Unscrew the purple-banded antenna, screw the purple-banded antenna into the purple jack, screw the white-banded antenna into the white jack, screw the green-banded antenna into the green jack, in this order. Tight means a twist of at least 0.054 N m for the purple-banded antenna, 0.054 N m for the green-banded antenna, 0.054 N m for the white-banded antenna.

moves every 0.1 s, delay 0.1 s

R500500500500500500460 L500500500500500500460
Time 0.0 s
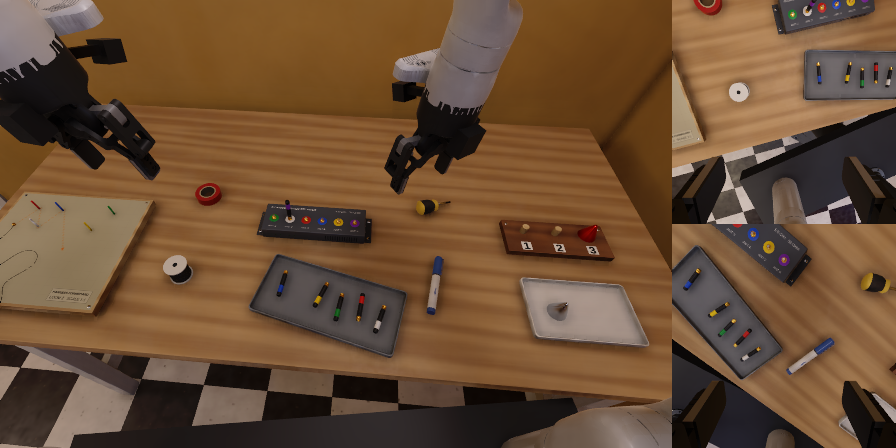C552 R530597347490600502583507555085e579507280 L430576330514599507594489469085e413505247

R510506505503504500460 L504505505503506501460
R525515513507509500460 L511513512509516501460
R536520519509512500500 L515518516512522502500
R537521519511513500500 L515519518513523503460
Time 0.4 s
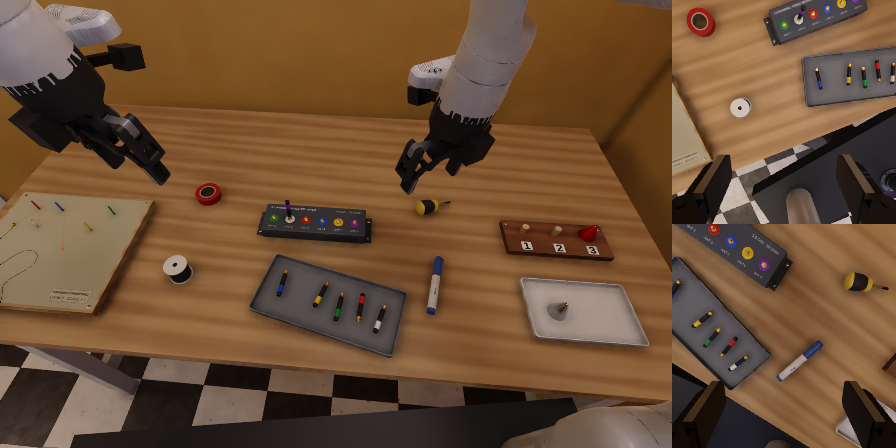C552 R537602351491599509588504548084e580507277 L433580334514598513588494453071e413505246

R538520519512514500460 L516519518513524504463
R537520519511514501460 L516518517514523505500
R538521519511513502500 L516518517514523506500
R538520518512513502500 L516518517513523506500
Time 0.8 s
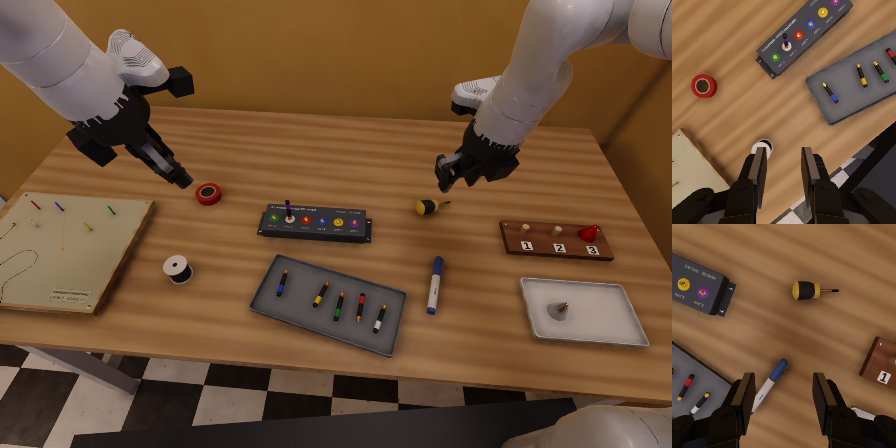C552 R554612360494596526596499529045e581506270 L440589342514595526566511425027e414505244

R537520518512513503500 L515520517511522507500
R536520518512512503500 L515520517511522507500
R528515514509509502500 L516520517510523508500
R513506506 L516522517509523509500
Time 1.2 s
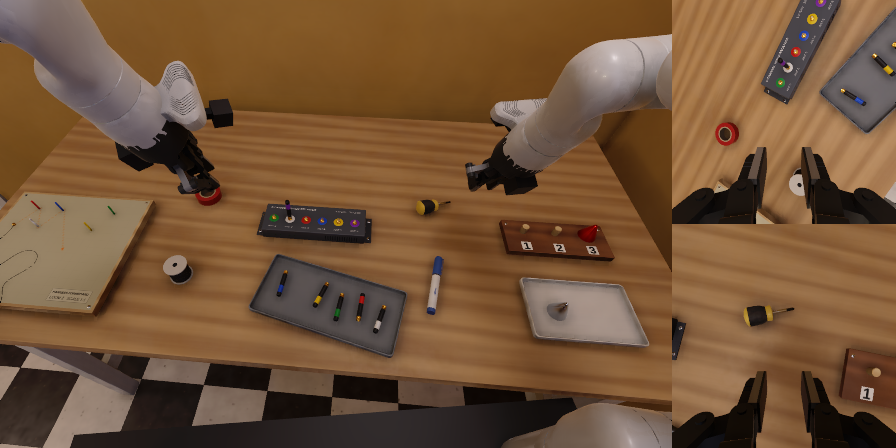C552 R569620368496591542599499511027e582506268 L447597350515592536534530411027e413505247

L517524518508523509500
R500500499501501500500 L516523518508523510500
L517524518507523510500
R500500500500500500500 L517525518505523510500
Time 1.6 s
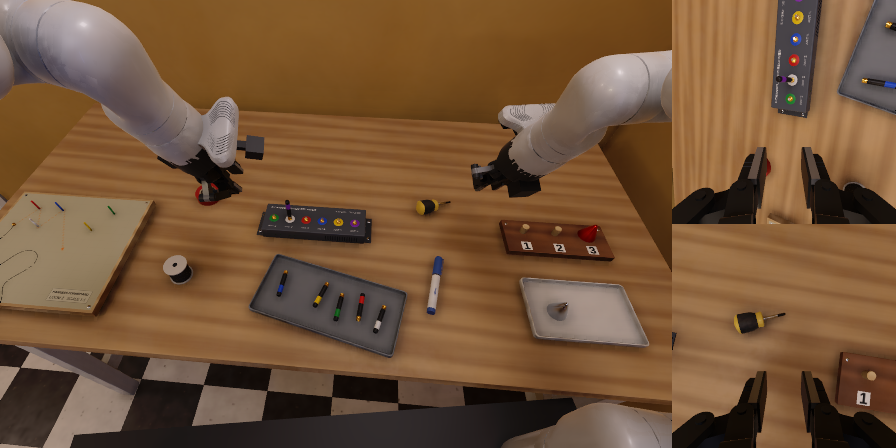C552 R571621369496589545600500508027e582506268 L454608358515590541496542409027e413506257

L516526518504524511500
L518526518504525511500
L518527518503524510500
L517528518503524510500
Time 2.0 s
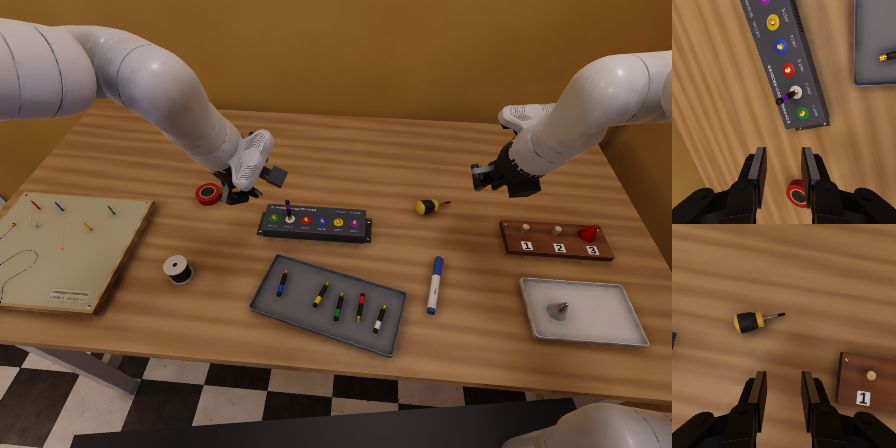C552 R571621369496590544600500508027e582506268 L462620366516590540456543421027e413509273

L517527518503524510500
L517527518502524510500
L512521514502518508500
L505510506501508504500
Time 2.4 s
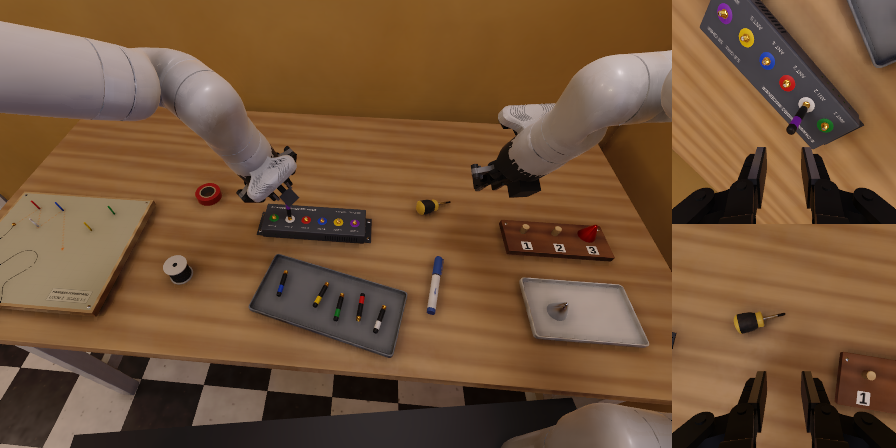C552 R571621369496590544600500508027e582506268 L469633374516592537424535446027e415517293

hold
hold
hold
hold
L500503501495505504500
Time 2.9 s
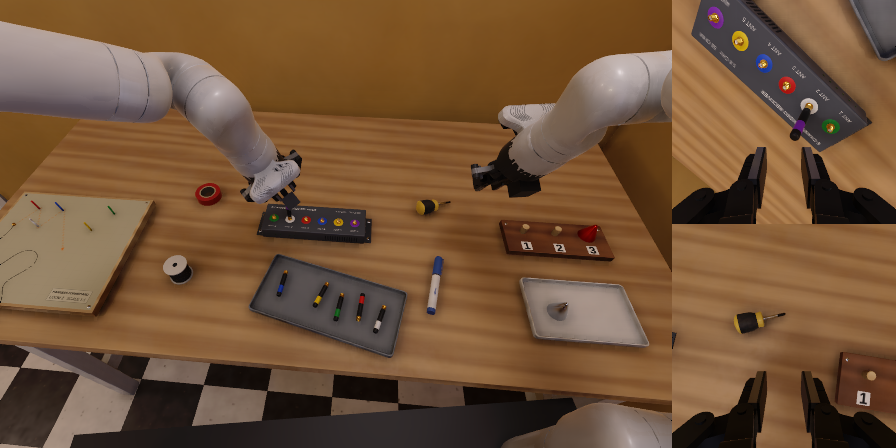C552 R571621369496590544600500508027e582506268 L470633375516591537422535447027e416517294

L500506502490510508500
L500508503488512509500
L501507503487512509500e508522533
L501508503486513509500e512525534
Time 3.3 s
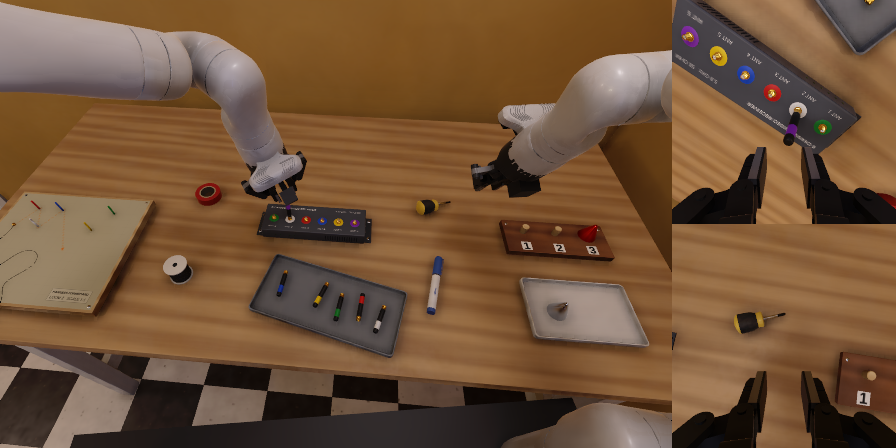C552 R571621369496589544600500508027e582506268 L470635375510597522412519456027e415522303

L501510502486515508500
L500512502487517508500
L501517501491521505500
L501522500497523502500
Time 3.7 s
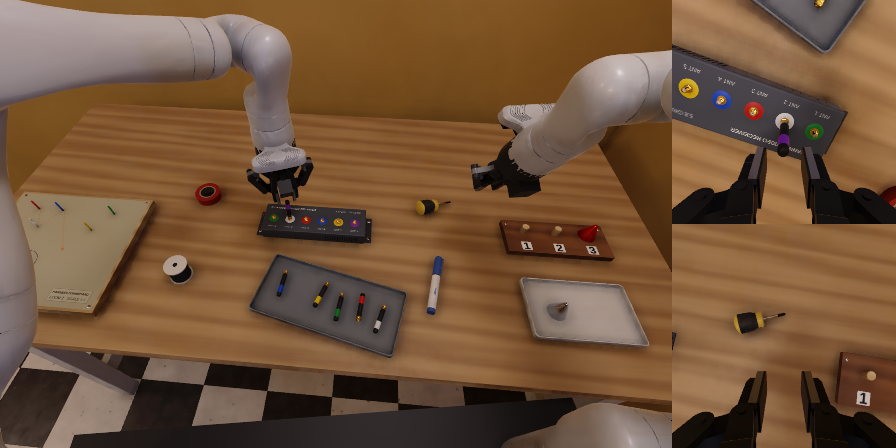C552 R571621369496589544600500508027e582506268 L470640376501600502403501477027e420533317

L499524500500524501500
L501523500500523500500
L500519501500515500500
L499515499500506500479
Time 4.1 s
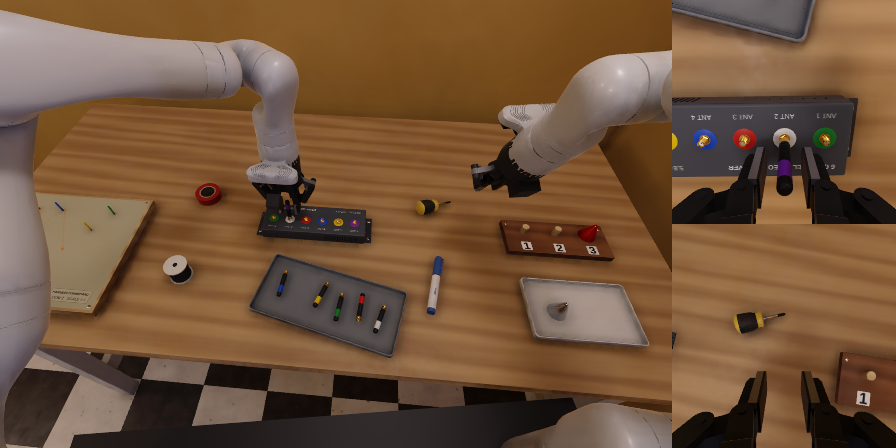C552 R571621369496589544600500508027e582506268 L470650377500600500401500512027e419540324

L501508499
hold
hold
hold
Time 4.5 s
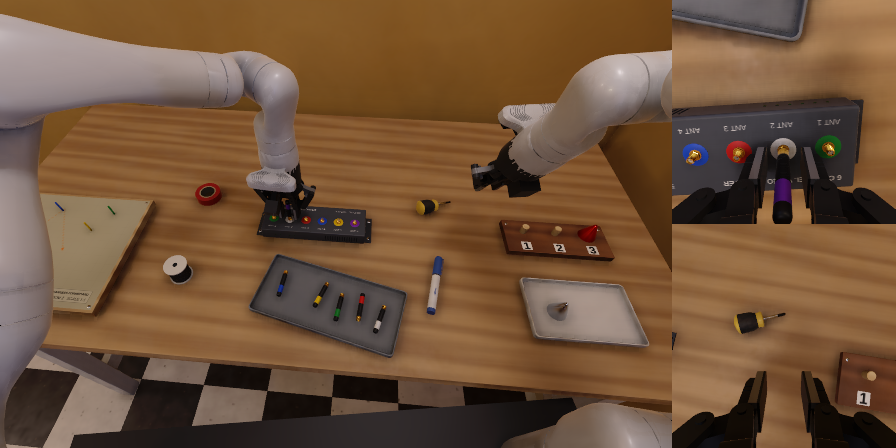C552 R571621369496590544600500508027e582506268 L470653376500600500401500515022e419542325

hold
hold
hold
L499499501500499500497
L499500501500489500500e510495495
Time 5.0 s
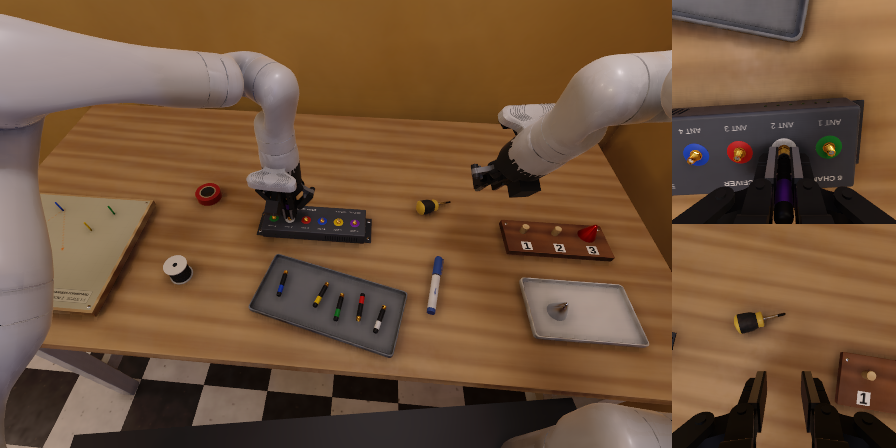C552 R571621369496590544600500508027e582506268 L470653376500600500401500514008e419542325

L499500501500477500500e520490489
L499499501500471500500
L499499501500470501500
L500499501500470501500
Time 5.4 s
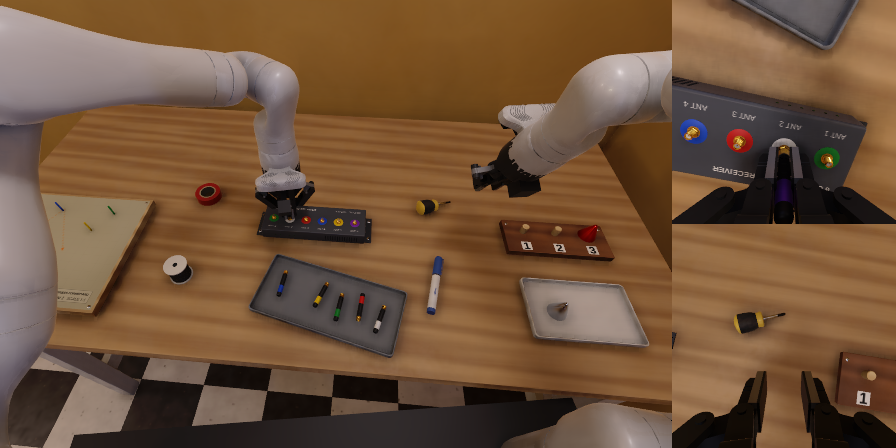C552 R571621369496590544600500508027e582506268 L470653376500600500402500480008e424539322

L500499501500470500500
L500499501501471500500
L500499501501471500500
L500500501500471500500
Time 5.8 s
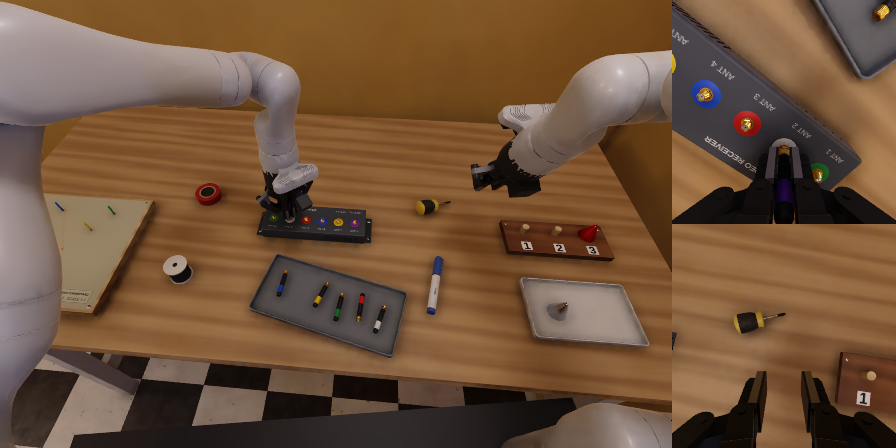C552 R571621369496590544600500508027e582506268 L470653376500600500425500434008e429537319

L500500501500471500500
L500500501500471500500
L500500501500471500500
L500500501501471500500
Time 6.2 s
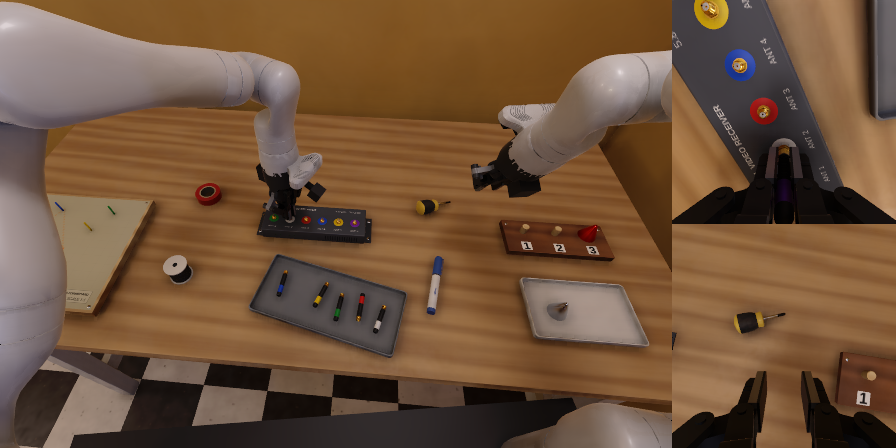C552 R571621369496590544600500508027e582506268 L470653376500600499457500410008e432536318

L500500501501471500500
L500500501500471500500
L500500501500471500500
L500499501500471500500
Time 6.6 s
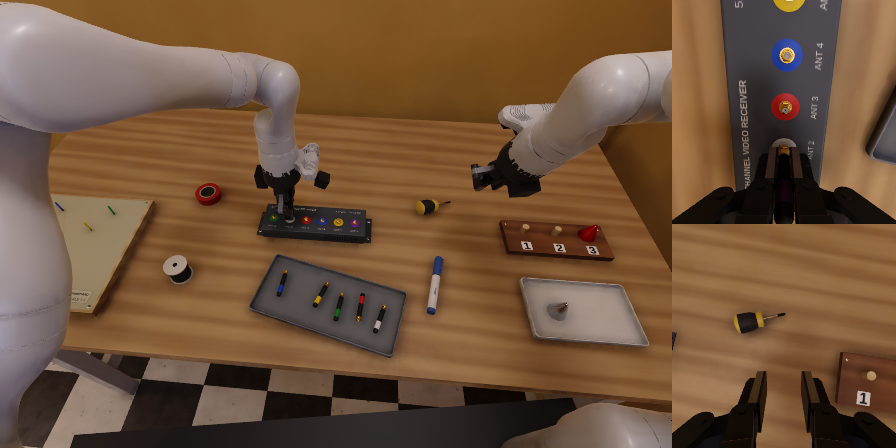C552 R571621369496590544600500508027e582506268 L470653376500600500501500400008e436535316

L500499501500471500500
L500499501501471500500
L500499501501471500500
L500499502500471500500
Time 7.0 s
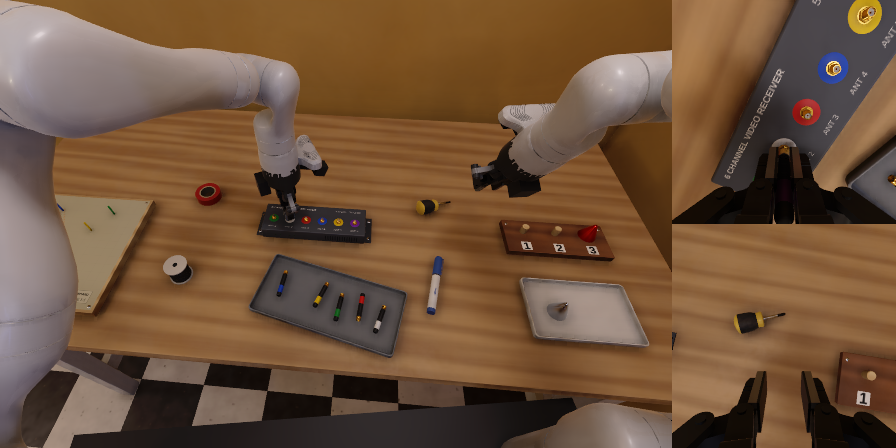C552 R571621369496590544600500508027e582506268 L470653376500600500545500411008e440535314

L500499502500471500500
L500499502500471501500e514500494
L500500502501471501500
L500500502501471500500
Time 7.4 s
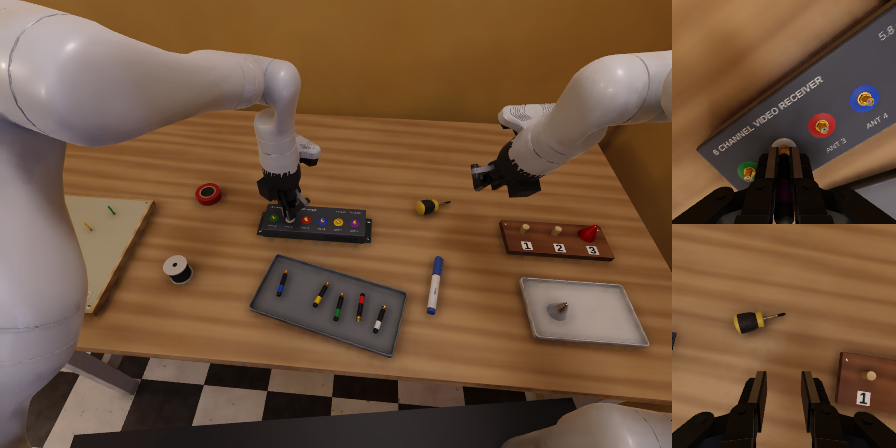C552 R571621369496590544600500508027e582506268 L470653376500600499580500439008e445535312

L500500502500471500500
L500500502500471500500
L500500502501471500500
L500500502501471501500
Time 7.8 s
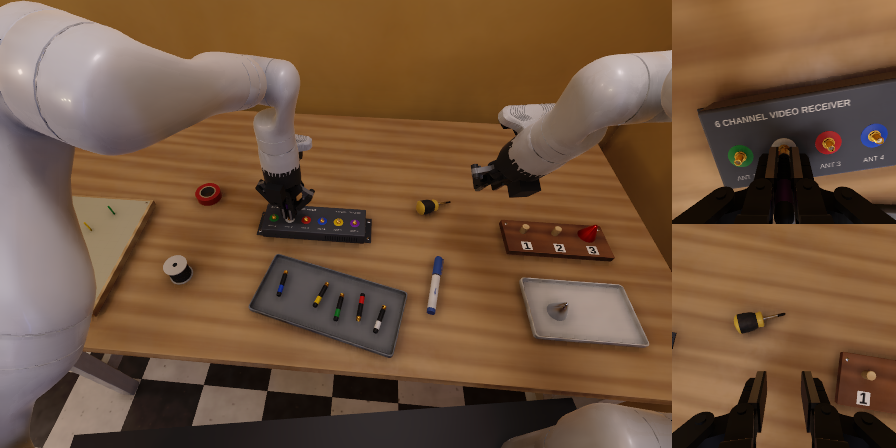C552 R571621369496590544600500508027e582506268 L470653376500600500598499481008e449535311

L500500502500471501500
L499500502500471500500
L499500502501471500500
L499500502501471500500
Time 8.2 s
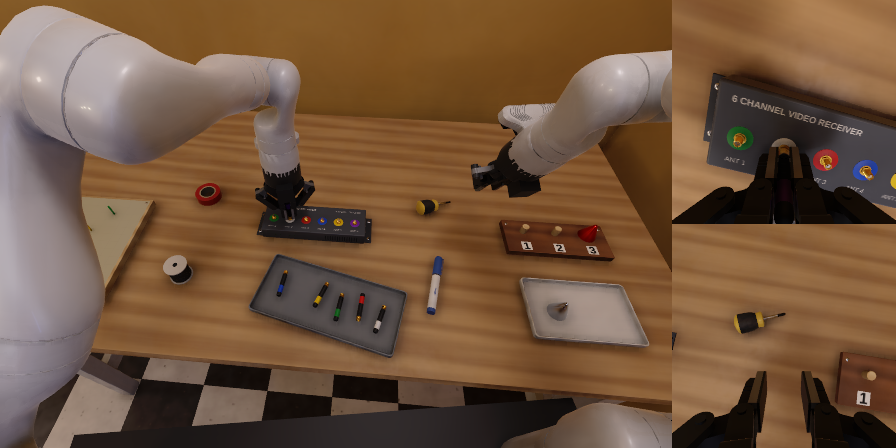C552 R571621369496590544600500508027e582506268 L470653376500600500597500526008e453536309

L499500502500471500500
L499500502500470501500
L499499502500471501500
L499499502500471500500
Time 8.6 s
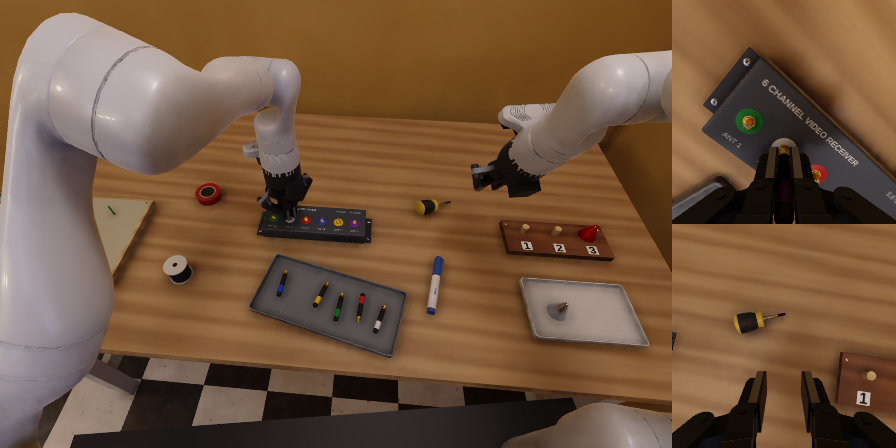C552 R571621369496590544600500508027e582506268 L470653376500600500575500566008e457537308

L499499502501471500500
L499500502501472501500
L499500502500472500500
L499500502500472500500e512506497
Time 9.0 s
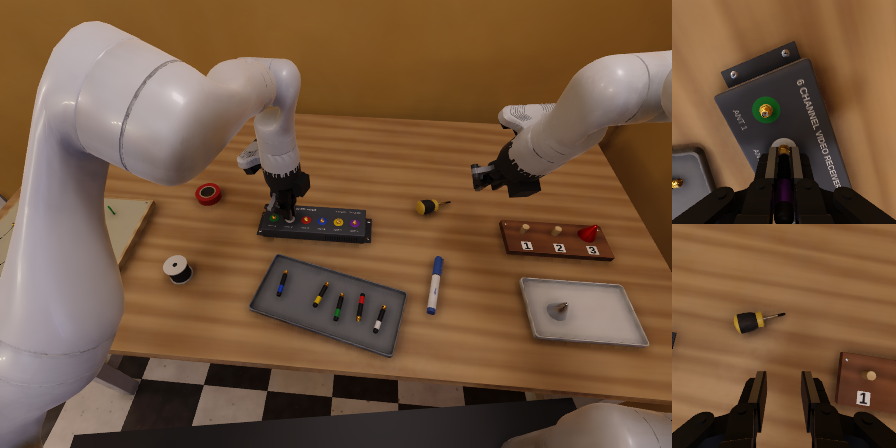C552 R571621369496590544600500508027e582506268 L470653376500600500539500592008e461538306

L499500501500472501500
L499500501500472501500
L499500501500471500500
L499500501500472500500
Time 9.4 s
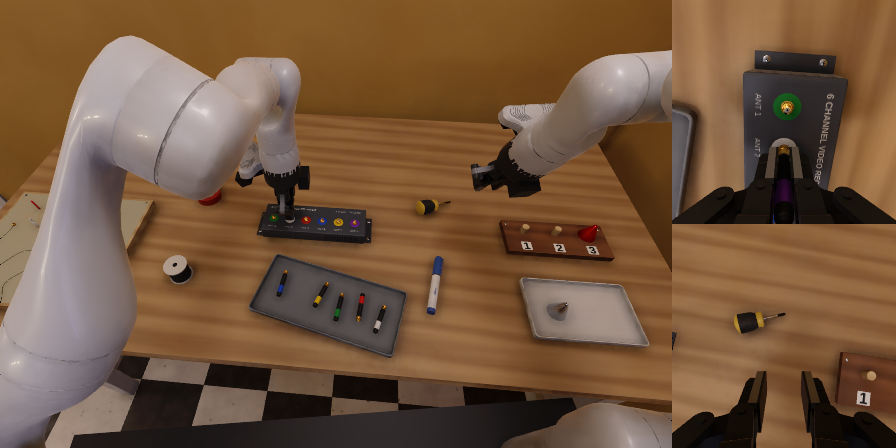C552 R571621369496590544600500508027e582506268 L470653376501600500490500599008e467540305

L499500501500472501500
L499500501500471501500e518511496
L499500501500469500500e527519494
L499500501500467500500e532525494
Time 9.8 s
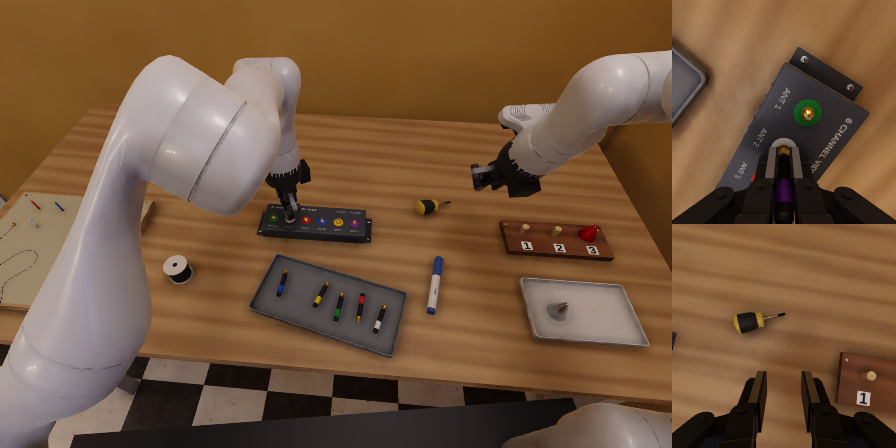C552 R571621369496590544600500508027e582506268 L470653376500600500452500588008e471543303

L499500501500467501510e531528495
L499500501500477501500e521520497
Le508509499
hold
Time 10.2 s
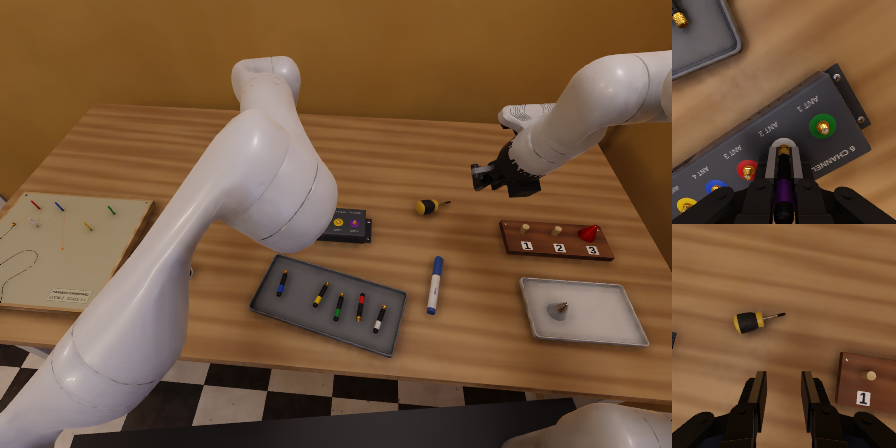C552 R571621369496590544600500508027e582506268 L470653376500600500421500562008e483553301

hold
hold
L500501499500501500500
L500500499500512500500e490490501
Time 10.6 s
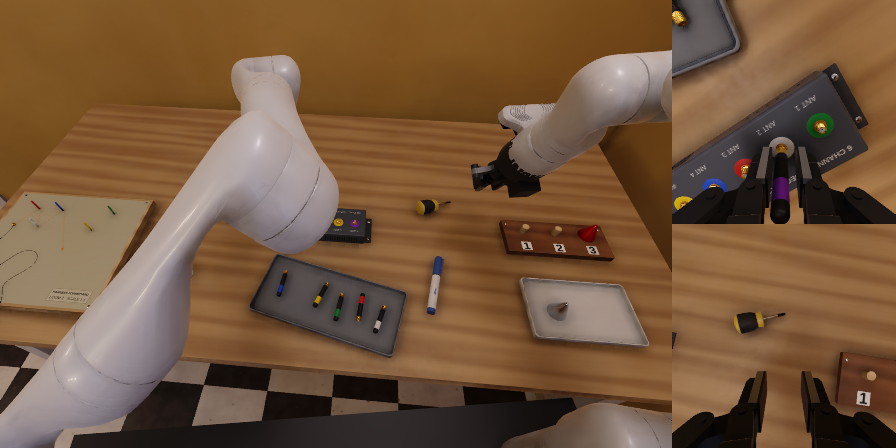C552 R571621369496590544600500508027e582506268 L470653377500600500422500562018e483553301

L500499499500527500500e476477503
L500497500500535500500e468473506
L501497500500537500500e465475507
L501497500500538500500e463477508
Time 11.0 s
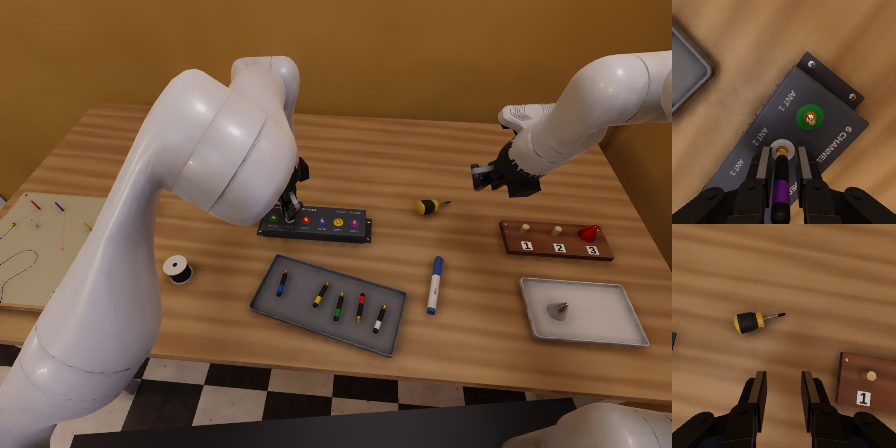C552 R571621369496589544600500508027e582506268 L470652376500600500454500589018e475545303

L500497500500539500500e462480509
L500497500500539500500e463484510
L500497500500538500500e463487510
L500498500500536500500e465491511
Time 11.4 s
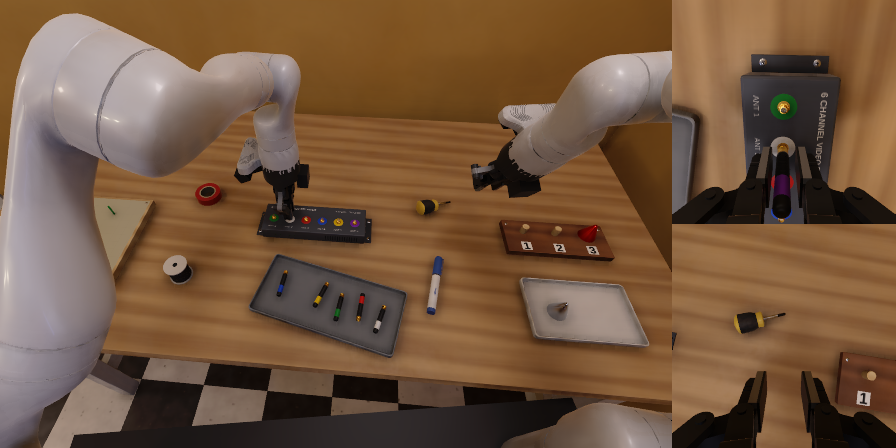C552 R571621369496589544600500508027e582506268 L470651376500600500513501599018e458537307

L501498500500532499500e469494510
L501498500500529499500e476497508
L500498500500528500500e484498505
L500498500500528500500
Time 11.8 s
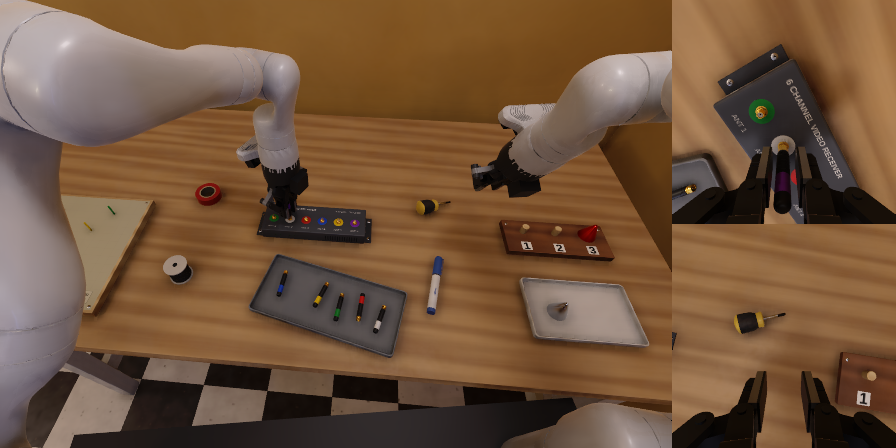C552 R571621369496589544600500508027e582506268 L470650377500600500559500581018e445534312

L500499499500528500500
L500499500500528500500
L500499500500528500500
L500499500500529500500
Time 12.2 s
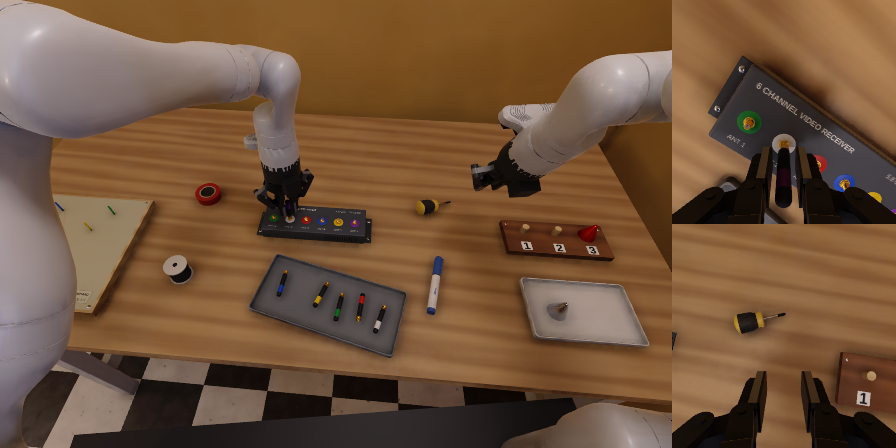C552 R571621369496590544600500508027e582506268 L470649377500600500591500542018e439534313

L500499500500529500500
L500499500500528499500
L500499500500528500500
L500499500500528500500
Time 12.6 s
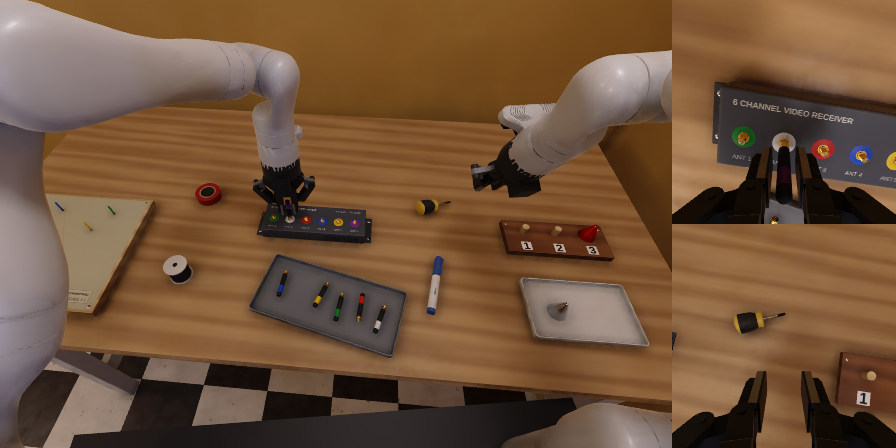C552 R571621369496590544600500508027e582506268 L470649377500600500600500504018e436534315

L501498499500528500500
L499498500500528500500
L501499500499528500500
L500499501500528500500
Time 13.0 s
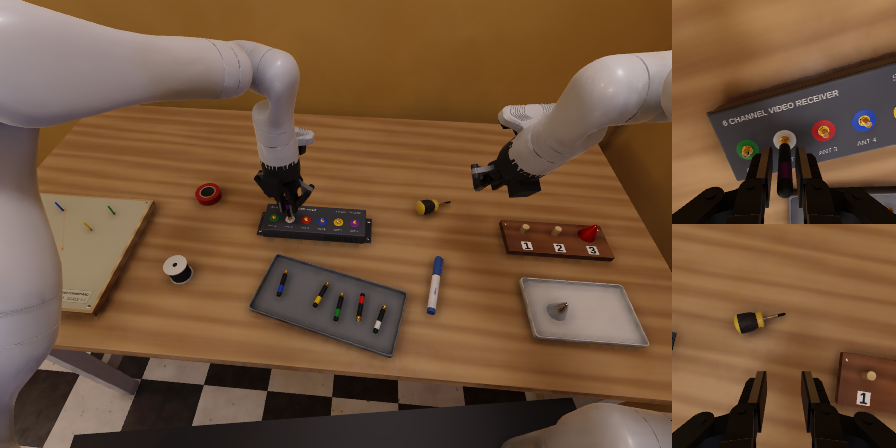C552 R571621369496590544600500508027e582506268 L470648376500600500592500460018e432534316

L499499500500529500500
L499498499500529500500
L501499500500528500500
L500499500499528500500
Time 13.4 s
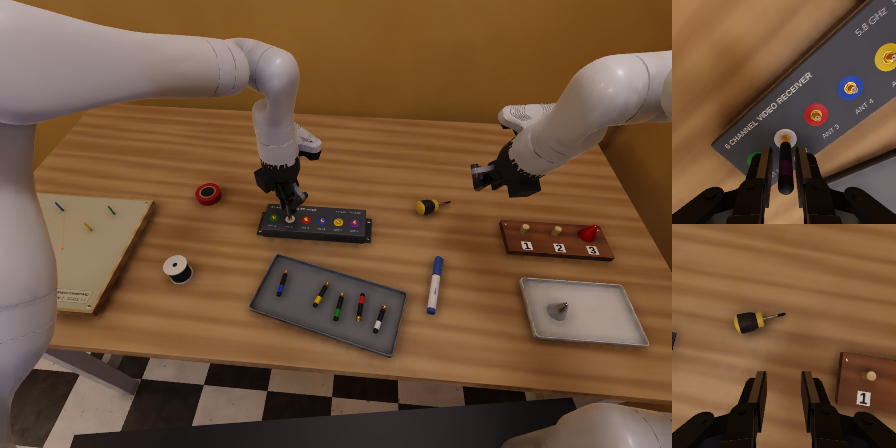C552 R571621369496590544600500508027e582506268 L470647376500600500565500424018e429535318

L500499500499528500500
L500499500500528500500
L500499500500528500500
L500499500500529500500
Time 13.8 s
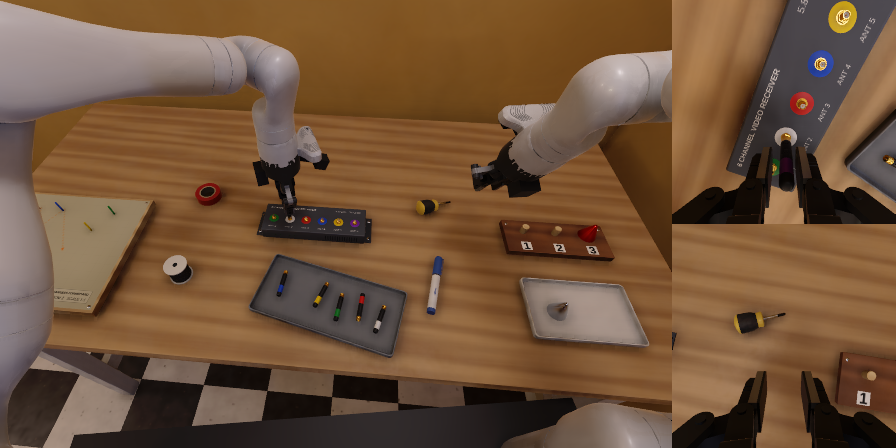C552 R571621369496590544600500508027e582506268 L470647376500600500526500403018e425536320

L500498500500529500500e487505506
L500499499499530500500e481510511
L500499500499533500500e475516516
L500498501500536500500e471521519
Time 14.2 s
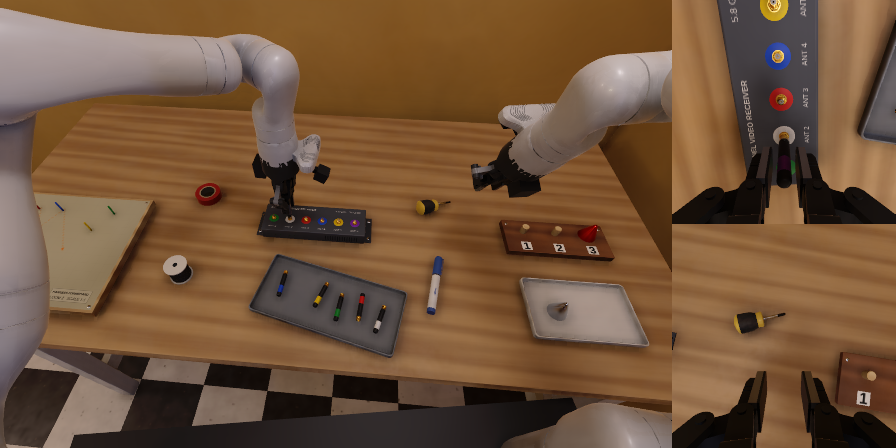C552 R571621369496589544600500508027e582506268 L470646376500600500479500402018e420539323

L500498501500537500500e472525520
L500499500500535500500e476527519
L500499500500534500500e479529519
L500499500500526500488e486524514
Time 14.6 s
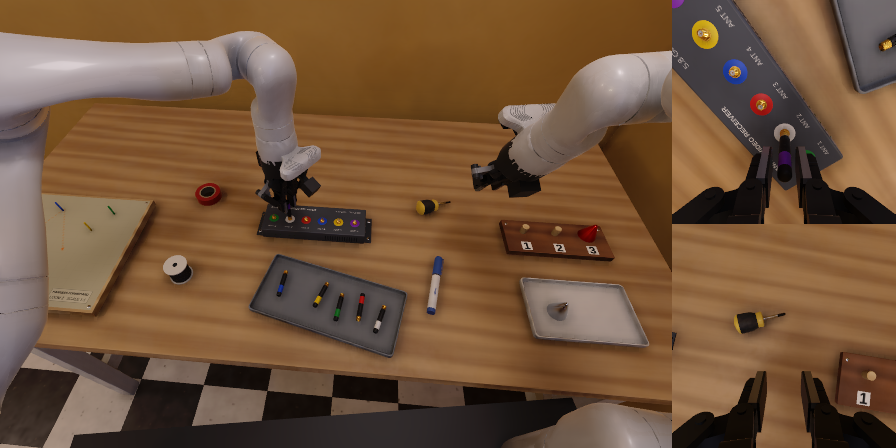C552 R571621369496589544600500508027e582506268 L470645376500600501430500429018e408549331

L499500501499511500500
L500501500499502500500
hold
L501500499
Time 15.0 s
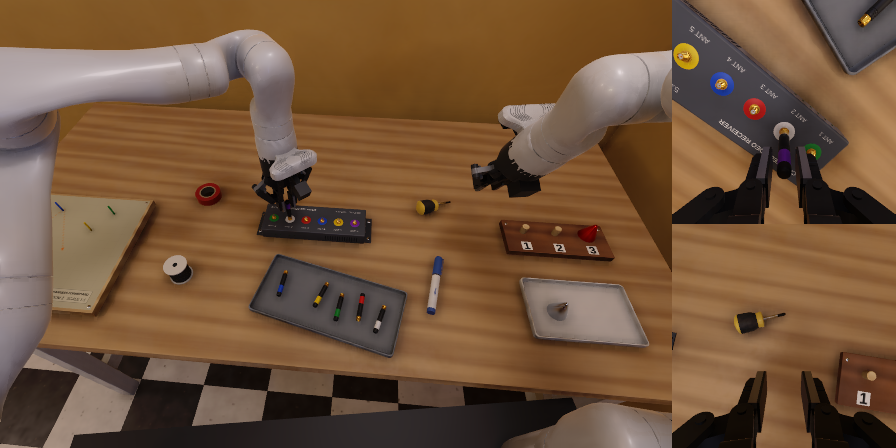C552 R571621369496589544600500508027e582506268 L470645377500600500419500442016e404556335

hold
hold
hold
L501500500500500500497
hold
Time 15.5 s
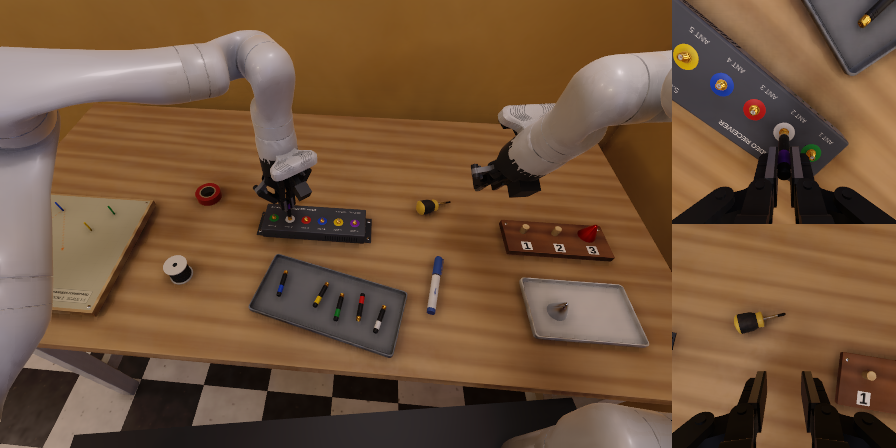C552 R571621369496590544600500508027e582506268 L470645376500600500419500442008e404556335

hold
L501500499500485500500e508486492
L501500499500470500500e516473484
L501500499500466500500e521471481
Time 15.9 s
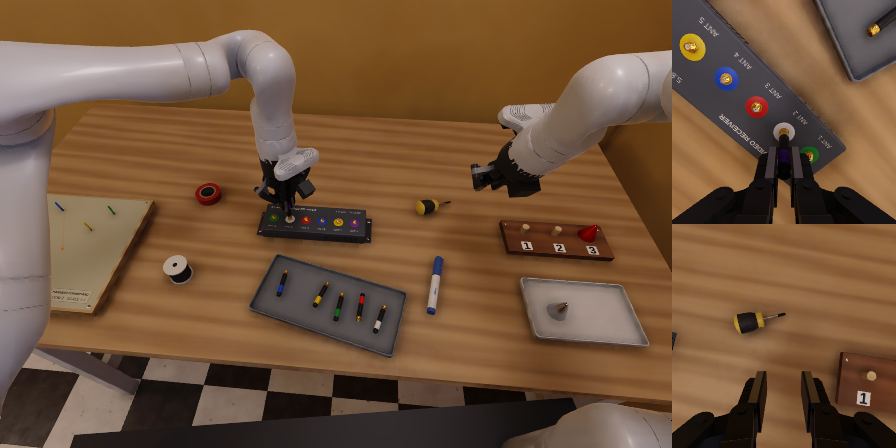C552 R571621369496590544600500508027e582506268 L470645376500600500429500429008e405553333

L501500499500465500500e525472480
L501500500500463501500e529474479
L501500500500462501500e531477480
L501500500501462501500e532480480
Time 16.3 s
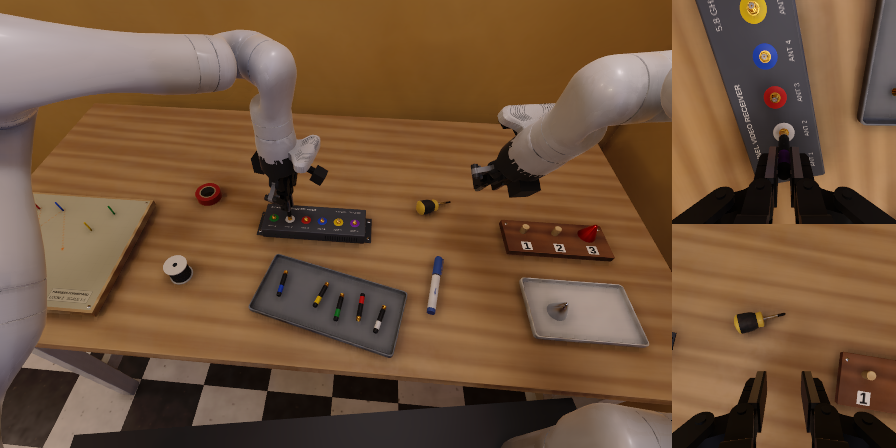C552 R571621369496590544600500508027e582506268 L470645376500600499478499402008e416541325

L501500500501462501500e533484480
L501500501501462500500e534487481
L501500501501462500500e535490482
L501500501501462501500e536494483
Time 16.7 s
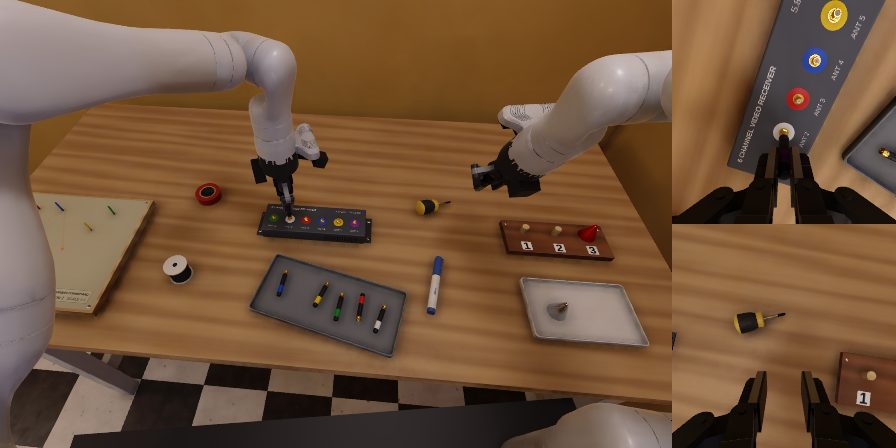C552 R571621369496590544600500508027e582506268 L470645376501600499536499407008e429534317

L501500502501464501500e534497485
L501500502501468501500e531500487
L501500502501470501500e524501491
L501500503501471501500e516501494
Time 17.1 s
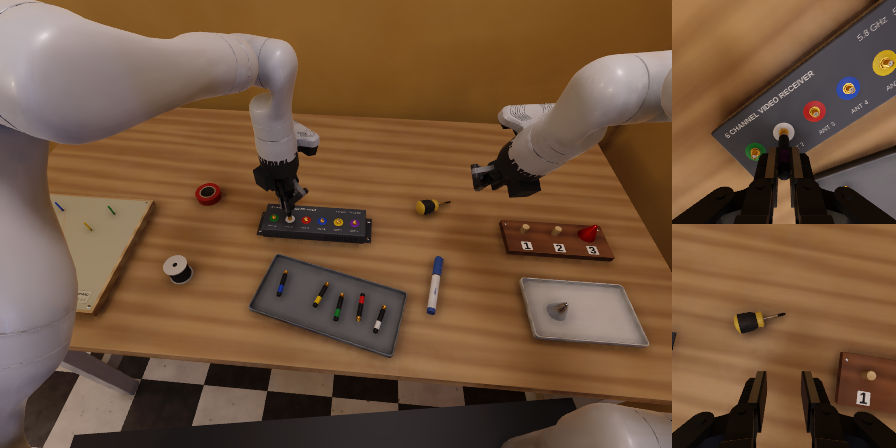C552 R571621369496590544600500508027e582506268 L470645376500600499579499438008e443532310

L500500503501471500500e511501496
L500500503501472500500
L500500503501472501500
L500500503500471501500
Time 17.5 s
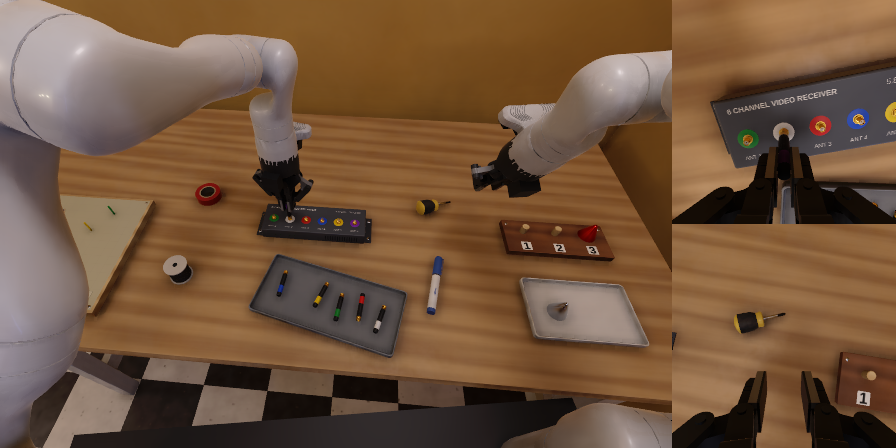C552 R571621369496590544600500508027e582506268 L470645376500600499598500478008e449532308

L500500503500471500500
L499500503501471500500
L499500503501471501500
L499500503501471501500
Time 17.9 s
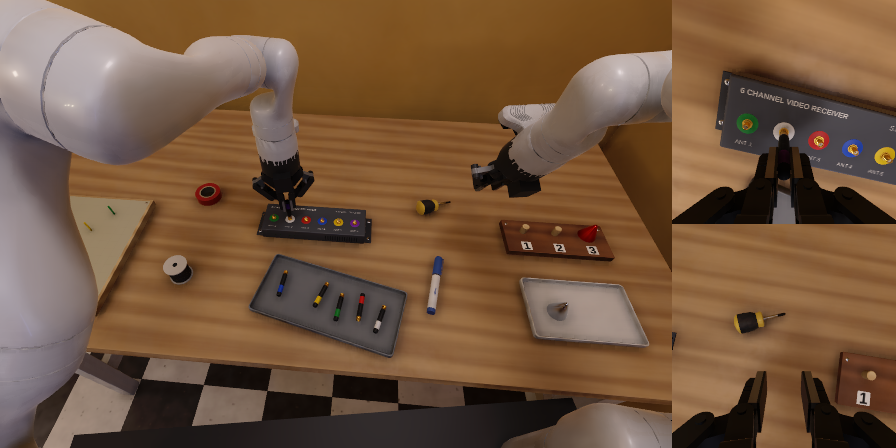C552 R571621369496590544600500508027e582506268 L470645376500600499597500523008e452533306

L499500503501471500500
L498500503501471500500
L498500503500471501500
L498500503500471501500
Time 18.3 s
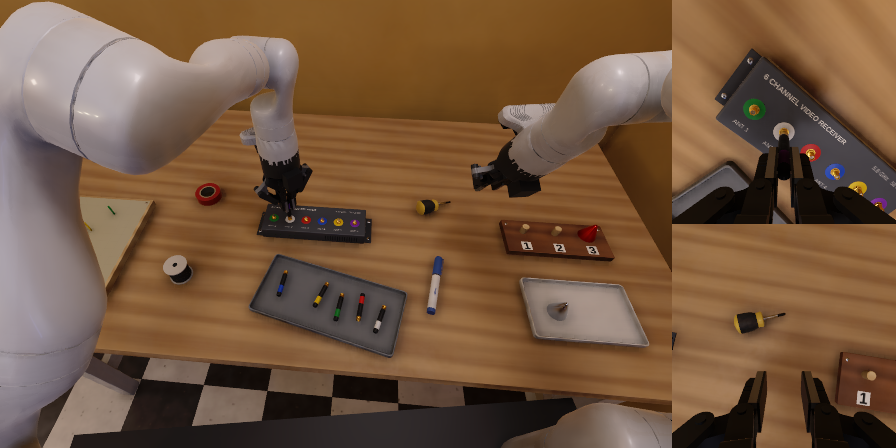C552 R571621369496590544600500508027e582506268 L470645376500600500577500563008e456534305

L498500502501471501500
L498500502501471500500
L498500502500471500500
L498500502500472501500
